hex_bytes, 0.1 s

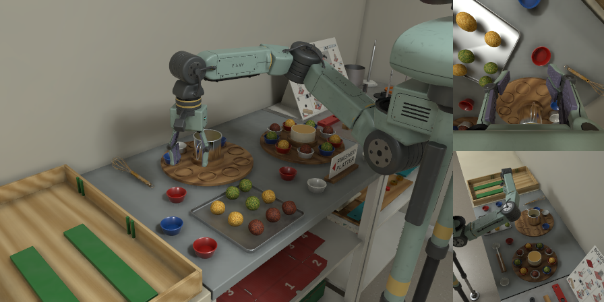R -86 499 941, 0 100 0, -98 0 22, 70. Base. Camera 1445, 1 45 89, 100 -2 0

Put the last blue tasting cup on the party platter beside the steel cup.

94880783D8008008006B0800800800
